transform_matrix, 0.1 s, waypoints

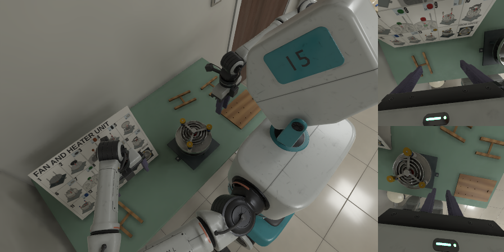R 358 -112 1031, 0 1 -100, 5 -100 -1, 32. L 391 363 999, 0 0 -100, 0 -100 0, 124. Camera 59 388 1809, 37 -37 -85, -71 -71 0
right matrix: 0.999 0.047 0.005 0.358 0.047 -0.999 0.011 -0.112 0.005 -0.011 -1.000 1.031; gripper: 0.032
left matrix: 1.000 0.005 0.001 0.391 0.005 -1.000 -0.002 0.363 0.001 0.002 -1.000 0.999; gripper: 0.124

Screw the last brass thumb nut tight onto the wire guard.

right matrix: 0.999 0.049 0.002 0.358 0.049 -0.999 0.002 -0.152 0.002 -0.002 -1.000 1.037
left matrix: 1.000 0.007 0.003 0.391 0.007 -1.000 0.000 0.363 0.003 0.000 -1.000 1.000
